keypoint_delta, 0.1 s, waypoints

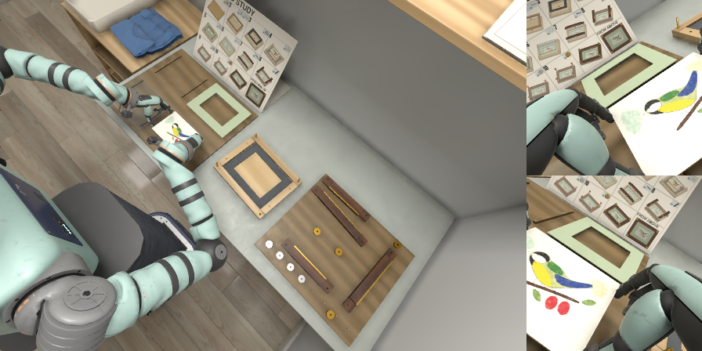R -184 795 398, -24 95 20, 68 2 73, 45, tips 12 0 104, 12 79 105, 5 36 63. L -299 794 508, 20 95 -23, -71 -2 -71, 45, tips 12 0 104, 12 -79 105, 5 -36 62. Base. Camera 871, 8 93 35, 100 -8 0

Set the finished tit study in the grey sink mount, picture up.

R497494502505500504499500496t503500500i503499501m500500500 L501494498505500503499500497t503500500i503500501m500500500 B500500500
